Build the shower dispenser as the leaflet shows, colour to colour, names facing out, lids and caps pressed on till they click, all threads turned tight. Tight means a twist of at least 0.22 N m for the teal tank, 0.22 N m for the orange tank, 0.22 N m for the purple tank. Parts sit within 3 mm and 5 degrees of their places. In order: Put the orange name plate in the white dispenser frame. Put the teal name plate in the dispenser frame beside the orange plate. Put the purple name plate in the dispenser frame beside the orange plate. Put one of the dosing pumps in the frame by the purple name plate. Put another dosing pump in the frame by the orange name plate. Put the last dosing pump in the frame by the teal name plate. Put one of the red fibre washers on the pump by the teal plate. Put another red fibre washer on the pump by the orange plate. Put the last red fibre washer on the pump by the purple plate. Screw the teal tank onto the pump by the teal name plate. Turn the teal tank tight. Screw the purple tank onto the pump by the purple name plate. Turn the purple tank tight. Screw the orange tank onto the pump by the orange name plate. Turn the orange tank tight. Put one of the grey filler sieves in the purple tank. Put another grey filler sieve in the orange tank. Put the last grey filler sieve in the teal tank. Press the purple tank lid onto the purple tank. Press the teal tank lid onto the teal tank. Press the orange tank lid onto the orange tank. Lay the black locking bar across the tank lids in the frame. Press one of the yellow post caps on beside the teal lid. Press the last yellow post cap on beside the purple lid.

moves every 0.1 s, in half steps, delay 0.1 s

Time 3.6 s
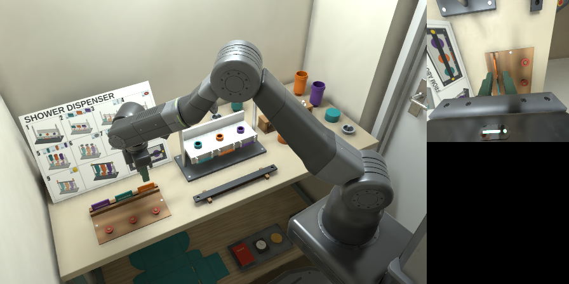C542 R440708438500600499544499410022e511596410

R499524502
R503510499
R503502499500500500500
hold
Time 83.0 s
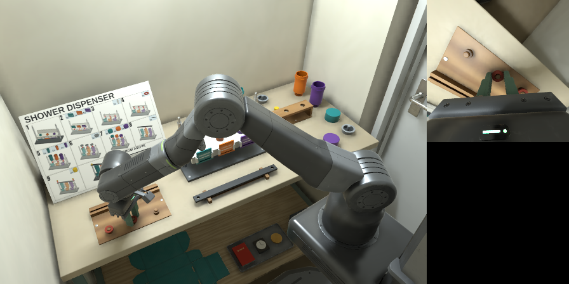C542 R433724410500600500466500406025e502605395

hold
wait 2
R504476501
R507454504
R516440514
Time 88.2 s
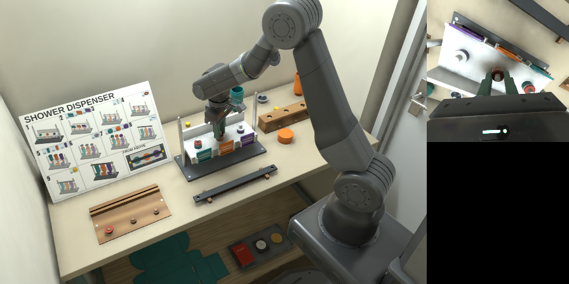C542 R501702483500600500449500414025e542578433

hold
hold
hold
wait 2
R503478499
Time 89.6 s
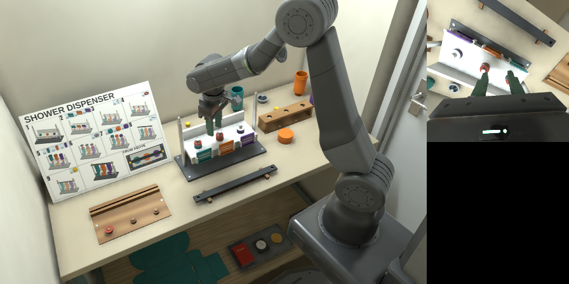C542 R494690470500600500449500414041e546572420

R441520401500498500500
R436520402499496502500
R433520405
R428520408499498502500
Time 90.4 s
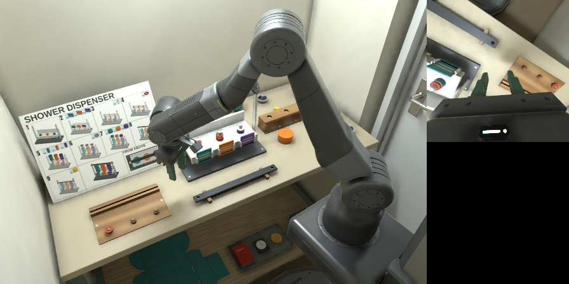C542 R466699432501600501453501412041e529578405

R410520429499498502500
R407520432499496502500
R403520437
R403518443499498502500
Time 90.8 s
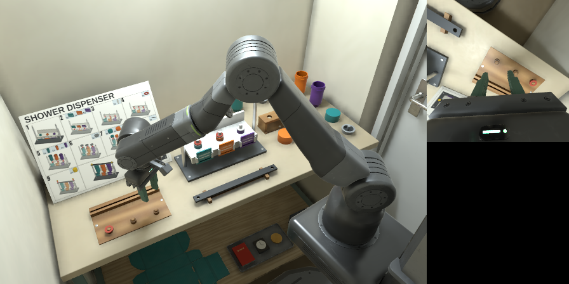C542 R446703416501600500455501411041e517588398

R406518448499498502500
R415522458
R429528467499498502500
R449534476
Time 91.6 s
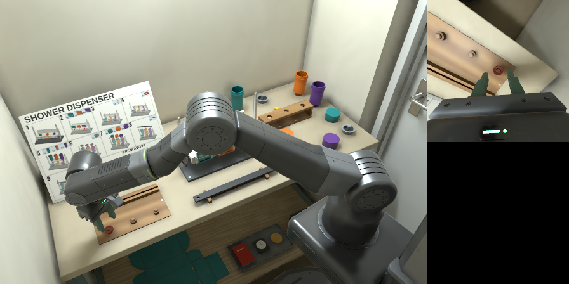C542 R416717401500600500456500410041e497614390

hold
hold
hold
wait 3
R503512499
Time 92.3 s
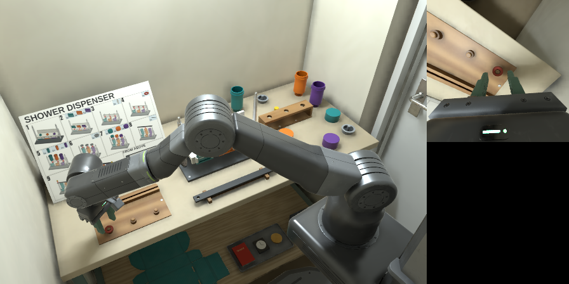C542 R416718401500600500456500410041e497614390

R503526499
R504528501
R502520501
R502510501
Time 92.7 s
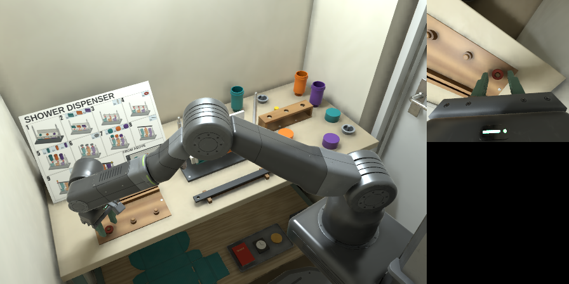C542 R416722401500600500456500410041e496616390

R503502499
hold
R503498499500500500460
hold
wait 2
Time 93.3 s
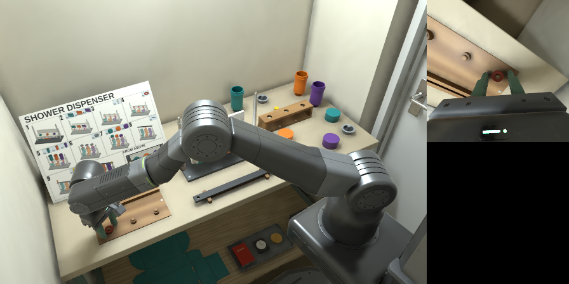C542 R416724401500600500456500410041e495617390

hold
hold
hold
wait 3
R504478501
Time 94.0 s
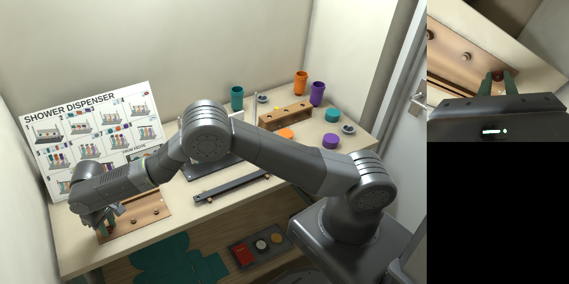C542 R416724401500600500456500410025e495617390

R505458504
R515446512
R527444520
R546446537
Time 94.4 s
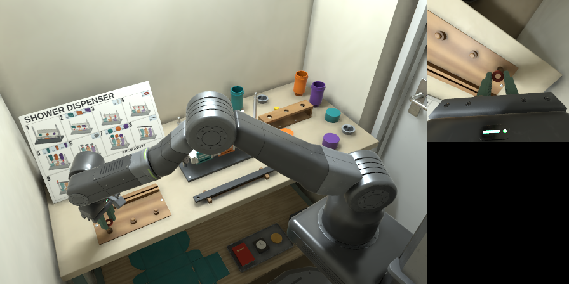C542 R418715403500600500456500410025e498613391

R562450553500498500500
R575452564
R583454571
R587456574
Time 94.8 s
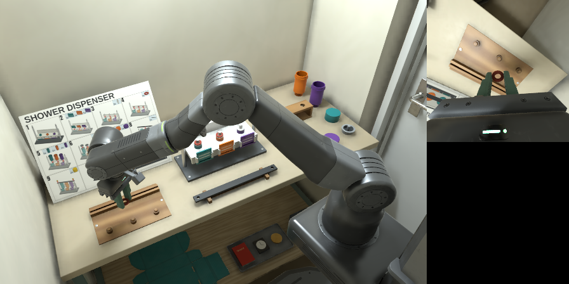C542 R432705415499600500457499410025e507599396

R587456574501498498500
R587454572
R589454573
R588456575
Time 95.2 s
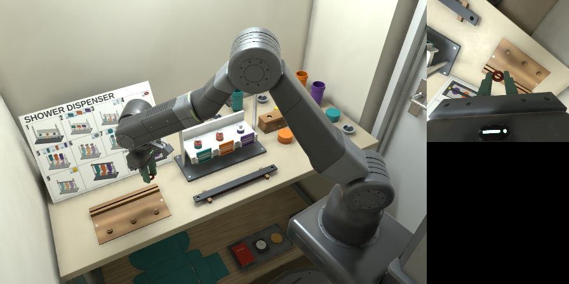C542 R450696431499600500458500409025e520585404

R587458574
R588462575
R590468577501498498500
R592476578
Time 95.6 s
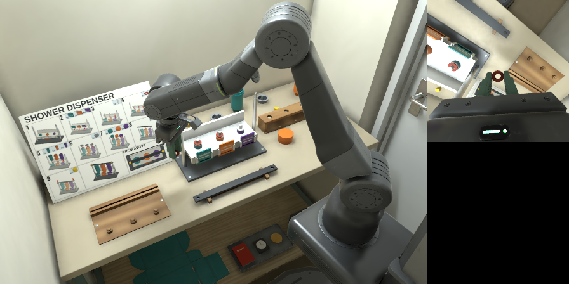C542 R471686450500600500459500409025e537574413

R592482578
R591484580
R593486581500498500500
R593488581
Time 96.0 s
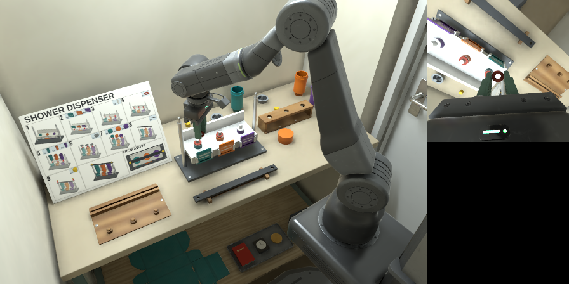C542 R491683467500600499459499409025e548570419

R593486579
R590486576
R585488572
R571498563
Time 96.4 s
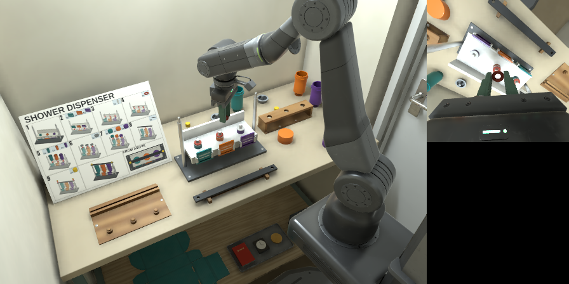C542 R510681484500600499460499409025e557568425

R558508552503498499500
R543526536
R529542521
R514554509
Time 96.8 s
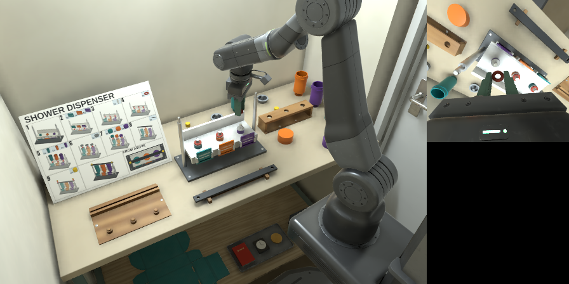C542 R520686492500600500461500408025e558570430

R504558501
R501546498
R501528498
R503512499
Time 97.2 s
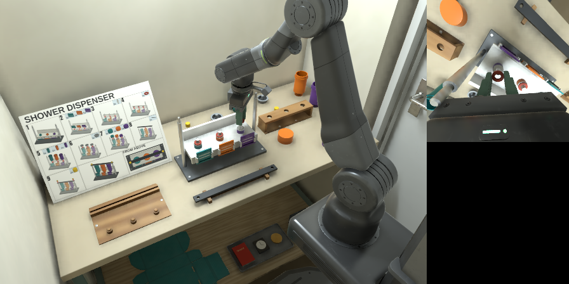C542 R520696493500600500461500408025e554573434

hold
hold
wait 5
R501500498
R501504498
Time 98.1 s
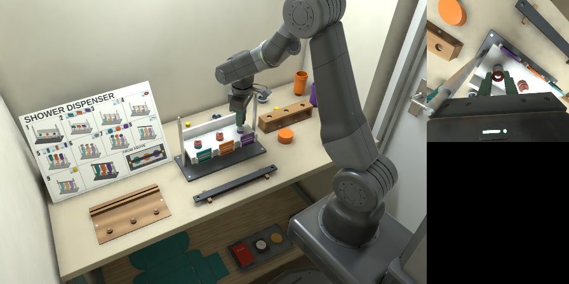C542 R520697493500600500460500408025e553573435

R501506498
R501508496
R501510496
R501510498
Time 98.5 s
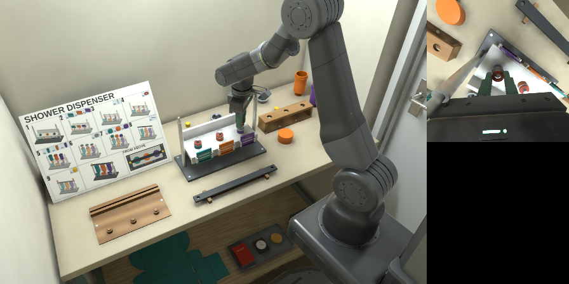C542 R520699492500600500460500408025e553574436

R502508501
R503508499
R503508499
R501510498
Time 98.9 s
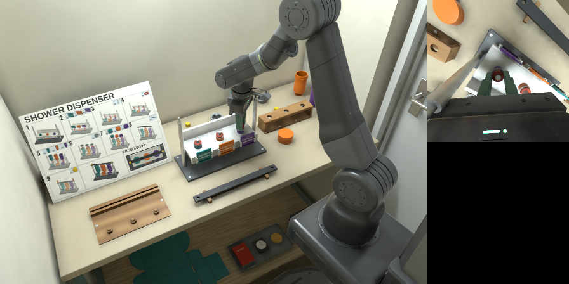C542 R520701492500600500460500408025e552575437

R501508498
R501504498
hold
hold
R503500499500500500513
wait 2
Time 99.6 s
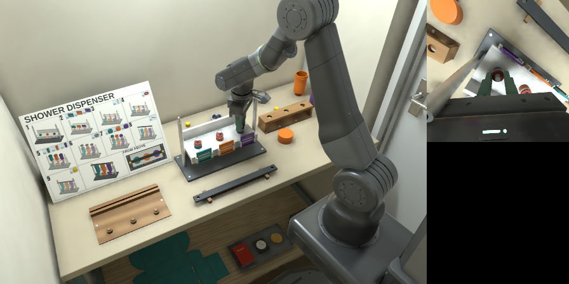C542 R520702492500600500460500408025e551575438

hold
hold
hold
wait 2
R501476498
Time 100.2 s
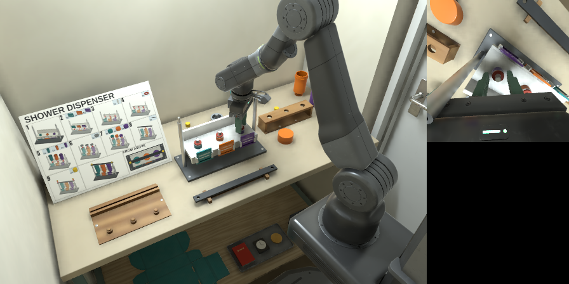C542 R520702492500600500460500408038e551575438

R501450498
R503424499
R502412501500500500536
R502420507500496500500
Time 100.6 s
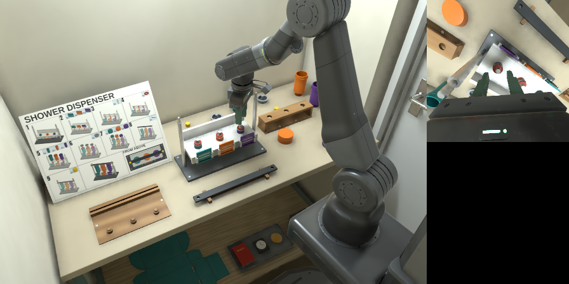C542 R520688493500600500460500408038e557570431

R500438517500492500500
R501462540498482499500
R501482564498472499500
R502502587500464500500
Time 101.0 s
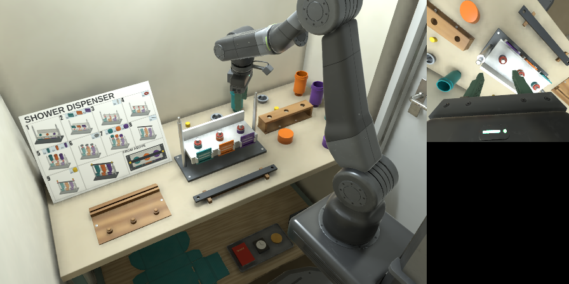C542 R520679499500600500470500405071e559569431

R500514604502456501500
R501520614500450500500
R501520619500448500500
R502520617502450501500
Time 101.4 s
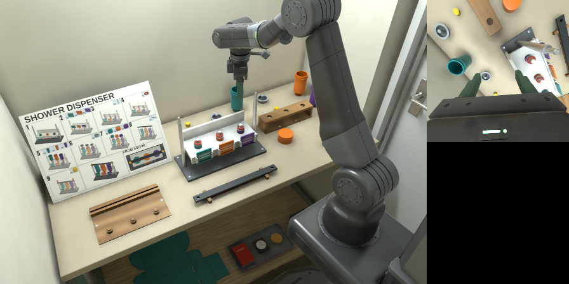C542 R520682525500600499508499400074e553581450

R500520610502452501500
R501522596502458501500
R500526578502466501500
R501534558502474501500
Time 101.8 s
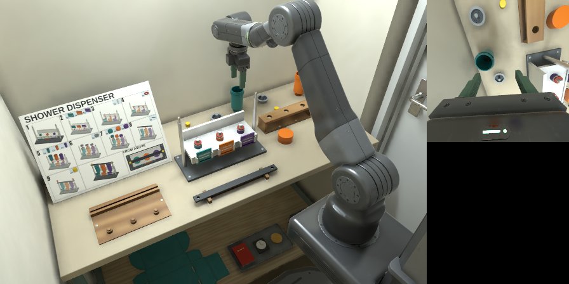C542 R520688547500600499539499408074e550595466

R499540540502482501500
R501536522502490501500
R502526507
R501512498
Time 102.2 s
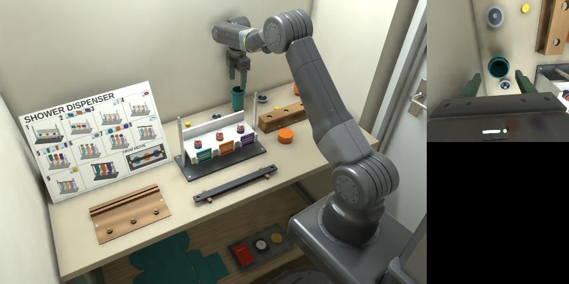C542 R520695553500600500547500412074e548602471

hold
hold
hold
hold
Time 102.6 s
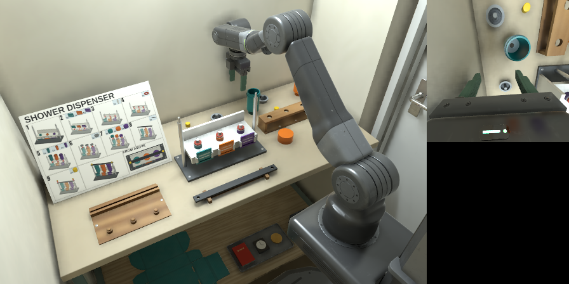C542 R520696553500600500547500412074e548602471

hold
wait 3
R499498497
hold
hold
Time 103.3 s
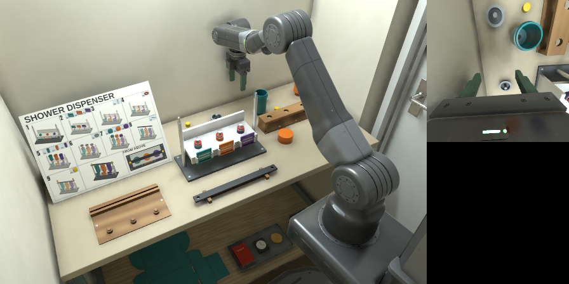C542 R520696553500600500547500412074e548602471

hold
R515494493500486500500
R534490488500470500500
R556482483500450500500
R571478478500434500500
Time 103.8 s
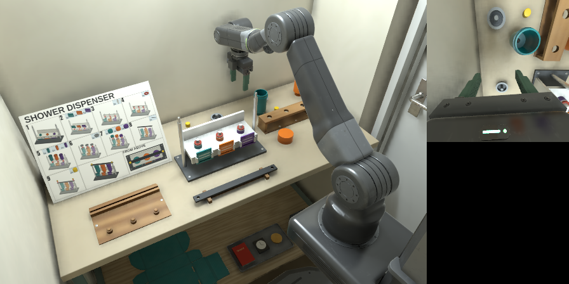C542 R524695551500600500560500420074e552598470

R575480477500432500500
R567488479500438500500
R553502482500450500500
R539514486500464500500
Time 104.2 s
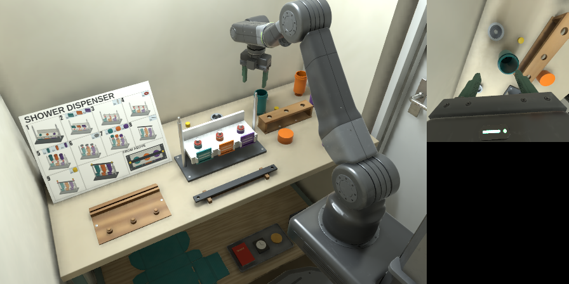C542 R538692547500600500588500453074e558592467

R522520493500480500500
R508518496500492500500
R501510496
R501502496
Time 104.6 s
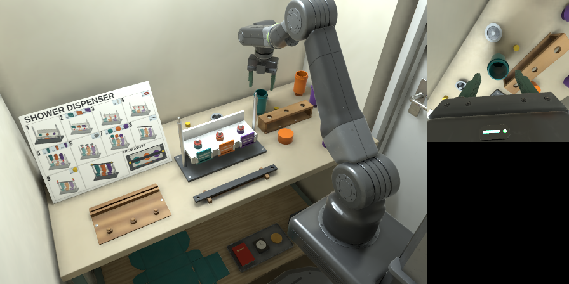C542 R543696546500600500595500470074e560591467

hold
hold
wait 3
R501514498
R501528498
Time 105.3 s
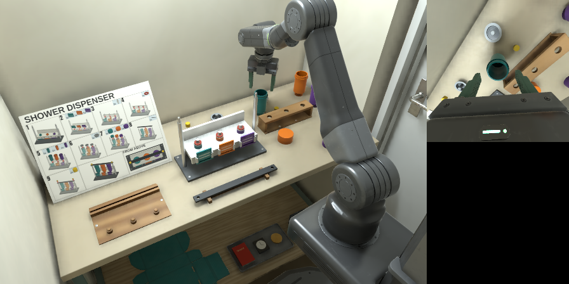C542 R543696546500600500595500469074e560592467

R500532500
R501524498
hold
R501500498
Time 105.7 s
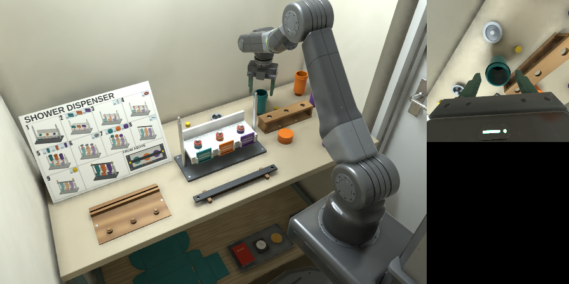C542 R543702546500600499595500469074e559594469

hold
R499500497500500500460
R499500497500500500460
R501498498500500500460
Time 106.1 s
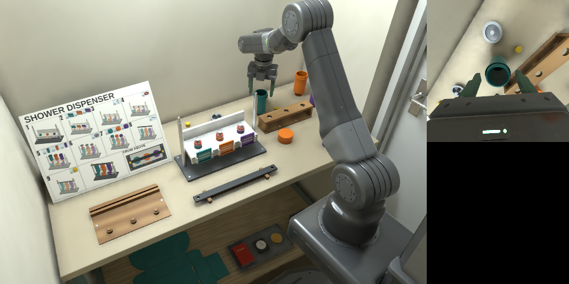C542 R543703546500600500595500469074e559594469

hold
hold
R501498498501500498460
R499498497501500498490
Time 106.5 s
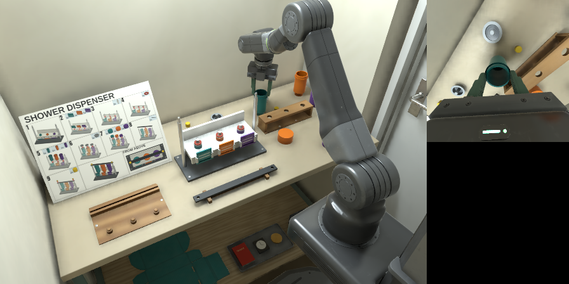C542 R544703546500600499595500469051e559594469

R499498497500500500490
R501498498502500501490
hold
R501498498500500500500
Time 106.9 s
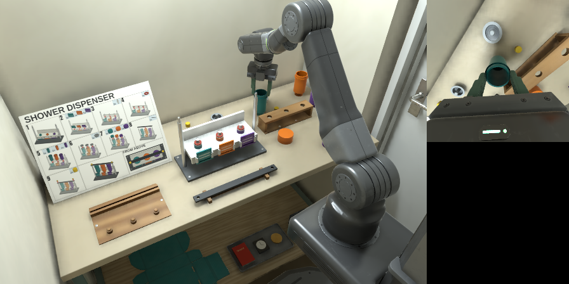C542 R544703546500600500595500469051e559594469

hold
hold
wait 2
R499480497
R495460496500498500500
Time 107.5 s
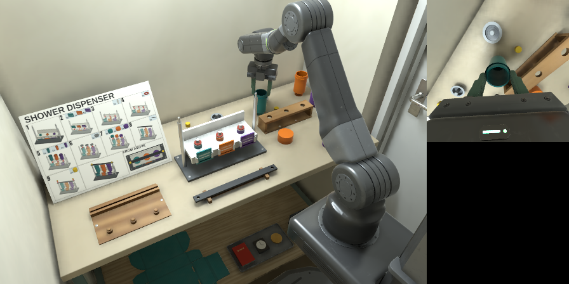C542 R544703546500600500595500469051e559594469

R481446489500492500500
R462442481500486500500
R439444468500478500500
R420448456500472500500
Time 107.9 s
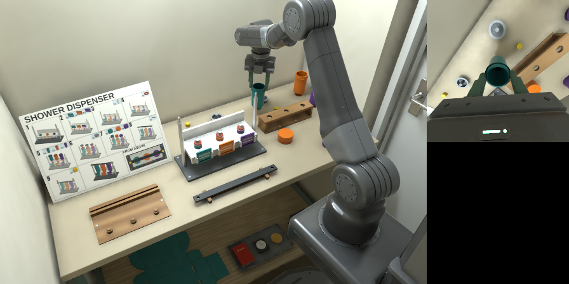C542 R539693544500600500597500475051e559590465

R409454445500466500500
R407456438500462500500
R410456431499460502500
R413454426499460502500
